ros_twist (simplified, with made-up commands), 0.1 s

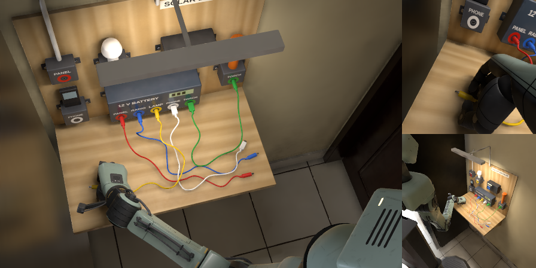R 674 122 899, 23 20 -95, 77 -63 6, 10, tips 22 35 128, 24 77 131, 8 52 89, -13 48 80. Base. Camera 134 317 2405, 29 -32 -90, -64 -76 7

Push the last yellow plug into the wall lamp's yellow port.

twist: {linear: {x: 0.000, y: 0.000, z: 0.000}, angular: {x: 0.00, y: 0.00, z: 0.00}}
gripper: {position: 0.009}
thumb: {thumb_x: 0.001, thumb_y: 0.014, thumb_z: -0.002}
index: {index_x: 0.000, index_y: -0.021, index_z: -0.010}
middle: {middle_x: 0.000, middle_y: 0.000, middle_z: 0.000}
ring: {ring_x: 0.000, ring_y: 0.000, ring_z: 0.000}
cmd_vel: {linear: {x: 0.000, y: 0.000}, angular: {z: 0.00}}
